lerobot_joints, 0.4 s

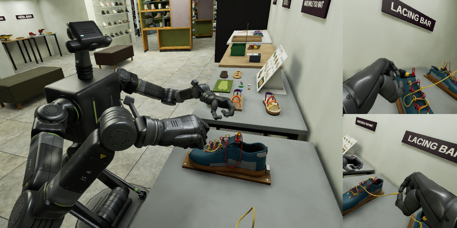R joints 69 52 -24 101 82 -66 11, 574 -232 284, 30 45 -84, 80 36 48, 0, tips 17 38 106, 19 53 108, 7 44 64, -10 42 57, -22 41 52. L joints 54 38 -36 101 65 -35 44, 613 84 181, 22 -83 -51, -91 1 -41, 5, tips 18 -33 107, 18 -61 108, 6 -44 74, -10 -40 66, -22 -39 59. Torso joints 203. Base. Camera 668 -660 607, -31 82 -47, 94 32 -6
{"right_j1.pos": 68.7, "right_j2.pos": 51.7, "right_j3.pos": -24.1, "right_j4.pos": 100.8, "right_j5.pos": 82.1, "right_j6.pos": -66.2, "right_j7.pos": 11.2, "right_grip.pos": 0, "right_thumb_x.pos": 17.2, "right_thumb_y.pos": 38.4, "right_thumb_z.pos": 105.9, "right_index_x.pos": 18.9, "right_index_y.pos": 53.5, "right_index_z.pos": 107.6, "right_middle_x.pos": 6.8, "right_middle_y.pos": 44.2, "right_middle_z.pos": 63.8, "right_ring_x.pos": -9.8, "right_ring_y.pos": 42.2, "right_ring_z.pos": 57.2, "right_little_x.pos": -21.7, "right_little_y.pos": 41.1, "right_little_z.pos": 51.6, "left_j1.pos": 54.4, "left_j2.pos": 38.3, "left_j3.pos": -36.1, "left_j4.pos": 100.6, "left_j5.pos": 65.2, "left_j6.pos": -34.9, "left_j7.pos": 44.3, "left_grip.pos": 5, "left_thumb_x.pos": 17.8, "left_thumb_y.pos": -32.7, "left_thumb_z.pos": 106.6, "left_index_x.pos": 18.2, "left_index_y.pos": -61.2, "left_index_z.pos": 107.8, "left_middle_x.pos": 6.0, "left_middle_y.pos": -43.6, "left_middle_z.pos": 74.3, "left_ring_x.pos": -10.0, "left_ring_y.pos": -39.9, "left_ring_z.pos": 66.1, "left_little_x.pos": -21.7, "left_little_y.pos": -39.4, "left_little_z.pos": 59.4, "t1.pos": 203.1, "forward.pos": 0.0, "left.pos": 0.0, "turn_left.pos": 0.0}

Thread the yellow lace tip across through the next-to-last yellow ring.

{"right_j1.pos": 81.2, "right_j2.pos": 54.1, "right_j3.pos": -24.4, "right_j4.pos": 94.1, "right_j5.pos": 85.9, "right_j6.pos": -78.6, "right_j7.pos": 0.0, "right_grip.pos": 0, "right_thumb_x.pos": 18.1, "right_thumb_y.pos": 41.7, "right_thumb_z.pos": 104.8, "right_index_x.pos": 19.2, "right_index_y.pos": 50.5, "right_index_z.pos": 105.8, "right_middle_x.pos": 6.8, "right_middle_y.pos": 44.3, "right_middle_z.pos": 64.7, "right_ring_x.pos": -9.8, "right_ring_y.pos": 42.2, "right_ring_z.pos": 58.2, "right_little_x.pos": -21.5, "right_little_y.pos": 41.1, "right_little_z.pos": 53.0, "left_j1.pos": 54.4, "left_j2.pos": 38.2, "left_j3.pos": -36.1, "left_j4.pos": 100.6, "left_j5.pos": 64.9, "left_j6.pos": -35.0, "left_j7.pos": 44.5, "left_grip.pos": 5, "left_thumb_x.pos": 17.6, "left_thumb_y.pos": -32.1, "left_thumb_z.pos": 107.2, "left_index_x.pos": 18.1, "left_index_y.pos": -61.0, "left_index_z.pos": 107.7, "left_middle_x.pos": 5.7, "left_middle_y.pos": -44.0, "left_middle_z.pos": 74.7, "left_ring_x.pos": -10.0, "left_ring_y.pos": -39.9, "left_ring_z.pos": 65.8, "left_little_x.pos": -21.5, "left_little_y.pos": -38.9, "left_little_z.pos": 59.9, "t1.pos": 203.1, "forward.pos": -0.1, "left.pos": 0.0, "turn_left.pos": 0.0}
